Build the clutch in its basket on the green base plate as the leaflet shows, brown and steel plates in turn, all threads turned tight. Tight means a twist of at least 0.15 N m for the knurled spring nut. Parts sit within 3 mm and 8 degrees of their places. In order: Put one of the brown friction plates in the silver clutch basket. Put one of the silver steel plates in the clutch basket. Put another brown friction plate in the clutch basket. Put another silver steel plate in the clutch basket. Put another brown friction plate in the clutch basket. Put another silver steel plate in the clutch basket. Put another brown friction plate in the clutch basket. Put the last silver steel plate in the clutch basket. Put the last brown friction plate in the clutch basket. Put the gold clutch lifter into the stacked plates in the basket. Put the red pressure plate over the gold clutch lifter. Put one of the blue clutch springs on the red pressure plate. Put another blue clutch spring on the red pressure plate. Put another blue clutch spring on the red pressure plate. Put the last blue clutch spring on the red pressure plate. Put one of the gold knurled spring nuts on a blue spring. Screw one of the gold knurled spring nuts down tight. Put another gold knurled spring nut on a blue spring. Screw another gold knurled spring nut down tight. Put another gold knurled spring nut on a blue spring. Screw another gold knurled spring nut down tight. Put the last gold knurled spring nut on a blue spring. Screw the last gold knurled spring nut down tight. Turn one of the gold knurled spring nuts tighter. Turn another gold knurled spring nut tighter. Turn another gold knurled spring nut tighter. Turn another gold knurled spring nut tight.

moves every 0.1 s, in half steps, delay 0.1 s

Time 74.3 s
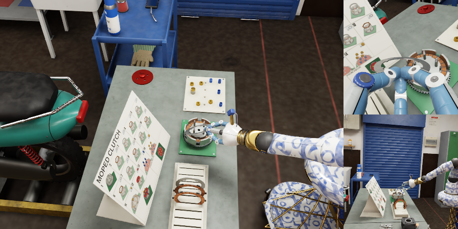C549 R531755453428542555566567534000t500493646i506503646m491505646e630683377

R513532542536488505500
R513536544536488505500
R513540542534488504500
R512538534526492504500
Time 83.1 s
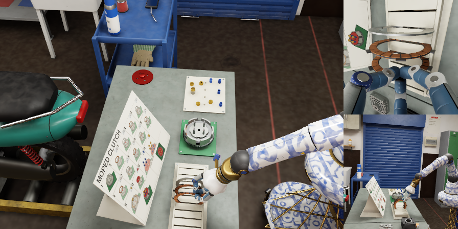C549 R519771394450586504570543443001t500491646i506502646m491505646e620674395

R506434502e534488480
R514414498e548482477
R522400498e554478479
R526396500502502500500e556478481
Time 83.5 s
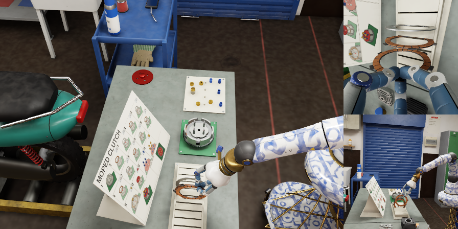C549 R521758394450586503570543443001t500492645i506502645m491505646e627671392

R526396508508500500500e552482483
R522400524518496502500e548492477
R519416540526492504500e538506469
R515444552532490504500e527518462
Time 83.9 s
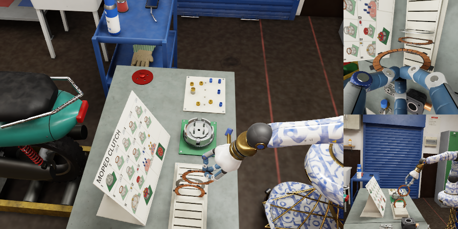C549 R526736396449585507570547447001t500492645i506502645m491505646e638667388

R511474558536488503500e517524462
R507498562538488503500e513530462
R509516562538488503500e509532462
R509526560536490503500e510530466
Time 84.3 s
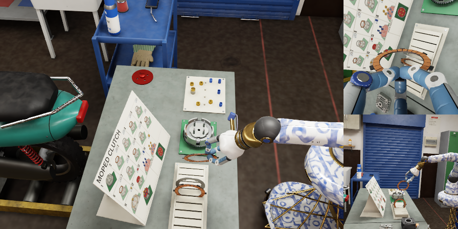C549 R529730410444579525573561468001t500492645i506502645m491505646e643671381

R509530560536490505500e507536464
R509532562538488505500e506538466
R511534562538488503500
R511538562536488503500
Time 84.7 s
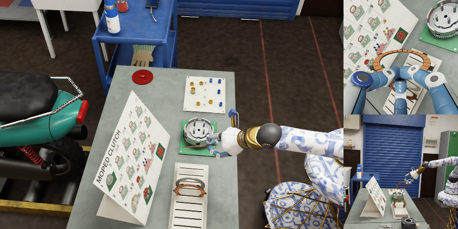C549 R530736423439568540572569492001t500492645i506502645m491505646e644678374

R509540560536488505500
R511542560536488505500
R511542560536488505500
R509544564536488505500
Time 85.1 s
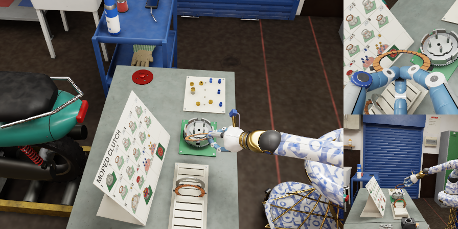C549 R532744436433554550569570517001t500492645i506502645m491505646e643682372

R509544562536488503500
R511544562536488503500
R511544562536488505500
R509546562536488505500
